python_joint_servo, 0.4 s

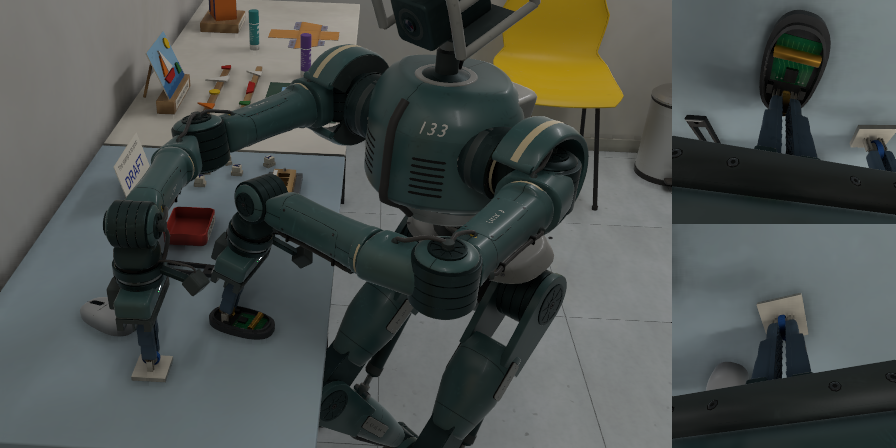R joints 87 3 -81 47 -98 95 -92, 591 -36 823, -1 1 -100, 71 71 0, 6. L joints 89 16 -89 99 -97 75 -158, 438 -54 820, 14 -25 -96, 88 47 0, 6. Torso joints 244. Base. Camera 1014 803 1585, -58 -63 -52, -74 67 3
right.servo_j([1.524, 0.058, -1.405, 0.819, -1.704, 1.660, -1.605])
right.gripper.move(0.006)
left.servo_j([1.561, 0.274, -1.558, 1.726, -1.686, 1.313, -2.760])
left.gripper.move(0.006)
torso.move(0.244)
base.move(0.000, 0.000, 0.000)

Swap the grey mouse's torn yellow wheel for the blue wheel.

right.servo_j([1.570, 0.123, -1.378, 0.969, -1.670, 1.729, -1.476])
right.gripper.move(0.000)
left.servo_j([1.609, 0.281, -1.497, 1.837, -1.659, 1.324, -2.714])
left.gripper.move(0.000)
